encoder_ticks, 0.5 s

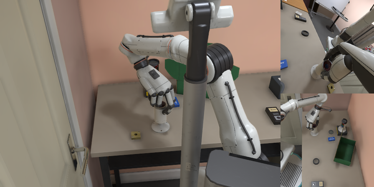R joints -60 23 83 -62 143 116, 326 371 118, 1 -1 -100, -39 -92 0, 45, tips 22 30 176, 34 96 178, 9 97 178, -15 61 80, -31 59 72. Torso joints 435. Base. Camera -612 58 854, 76 33 -56, 36 -93 -5
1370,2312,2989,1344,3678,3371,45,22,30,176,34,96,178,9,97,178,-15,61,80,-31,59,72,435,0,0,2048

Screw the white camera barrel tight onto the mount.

1386,2318,2979,1372,3696,3413,54,22,25,177,34,102,178,9,102,178,-15,62,79,-31,59,72,435,0,0,2048
